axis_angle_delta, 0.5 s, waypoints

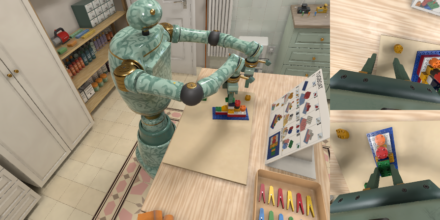R 510 -18 125, 0 0 -100, 22 -98 0, 30. L 586 178 97, 0 0 -100, -6 -100 0, 48. Base. Camera 559 -859 834, -34 65 -68, 93 36 -13

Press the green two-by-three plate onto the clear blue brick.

right position: 0.1 -0.1 -0.7; gripper: 0.0
left position: 0.0 0.0 0.0; rotation: 0.67 -0.22 0.71 0.5
base: 0.0 0.0 0.0
